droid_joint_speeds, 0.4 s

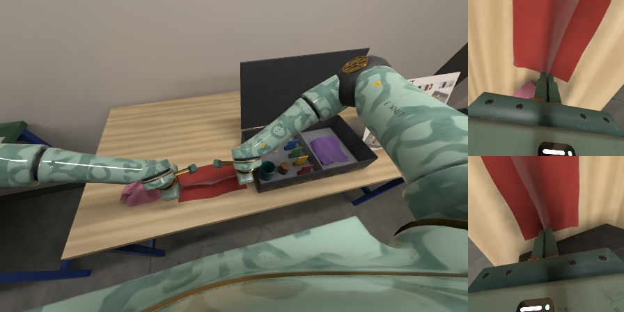R joints 94 21 -131 111 -144 65 1, 407 -112 48, 26 -1 -97, 97 -2 26, 2. L joints 89 29 -125 111 -148 69 -11, 413 132 44, 26 0 -97, -97 2 -26, 2. Torso joints 379. Base. Head -14 55. Camera 122 -17 605, 56 -14 -82, -24 -97 0

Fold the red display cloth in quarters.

[-0.11, -0.02, -0.05, 0.05, -0.27, 0.06, 0.19, 1.00, -0.08, 0.00, -0.03, 0.03, -0.16, 0.02, 0.11, 1.00, 0.000, 0.000, 0.000, 0.000, 0.00, 0.00]
